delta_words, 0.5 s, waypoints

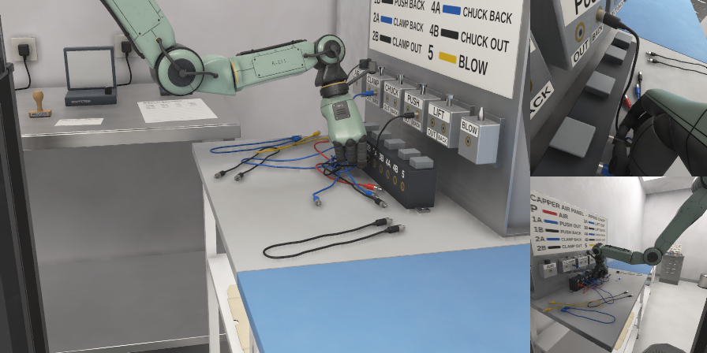R 211 444 1424, 21 92 34, 7 33 -94, 0, tips 20 43 128, 25 66 130, 8 54 76, -13 51 67. Base. Camera 477, 0 32 95, 100 1 0

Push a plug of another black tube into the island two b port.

R right 16 up 2 away 4 tipaway 0t505521488i504479486m500500501r500500501
